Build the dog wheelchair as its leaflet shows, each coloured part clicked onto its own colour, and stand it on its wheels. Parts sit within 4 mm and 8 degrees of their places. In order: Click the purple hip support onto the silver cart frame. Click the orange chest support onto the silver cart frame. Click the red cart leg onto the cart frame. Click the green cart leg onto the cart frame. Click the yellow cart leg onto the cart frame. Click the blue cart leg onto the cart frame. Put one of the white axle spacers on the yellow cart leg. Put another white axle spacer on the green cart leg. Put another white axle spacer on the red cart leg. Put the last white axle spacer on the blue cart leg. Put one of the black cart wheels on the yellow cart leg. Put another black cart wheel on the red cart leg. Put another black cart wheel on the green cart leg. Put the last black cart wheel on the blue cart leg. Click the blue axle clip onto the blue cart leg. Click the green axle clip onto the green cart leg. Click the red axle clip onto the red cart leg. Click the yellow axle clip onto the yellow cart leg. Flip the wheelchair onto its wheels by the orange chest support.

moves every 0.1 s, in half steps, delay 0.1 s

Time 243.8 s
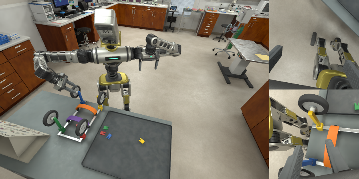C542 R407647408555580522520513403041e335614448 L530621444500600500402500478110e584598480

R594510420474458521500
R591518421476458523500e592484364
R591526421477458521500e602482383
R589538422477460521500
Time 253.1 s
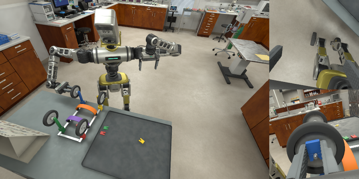C542 R383673436596500472472500404023e337622502 L530621444500600500402500478110e585598480

R500490500
hold
hold
hold
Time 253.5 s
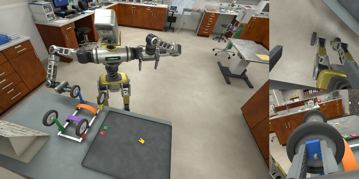C542 R383672436596501472472500404023e337621502 L530621444500600500402500478110e584597480

R500500500
R500504500
R500504500
R501502498498500499517
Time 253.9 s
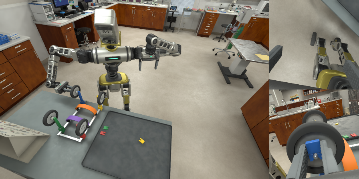C542 R383673436596500472472500404023e337621502 L530621444500600500402500478110e584597480

hold
R500500500
hold
R497500501
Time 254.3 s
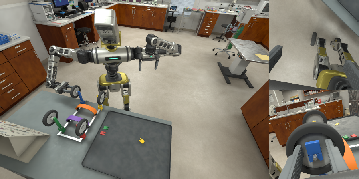C542 R383672436596500472472499404040e337621502 L530621444500600500402500478110e584597480

R483500504
R469496508
R457472511500496504500
R460448507496490509497e502466511
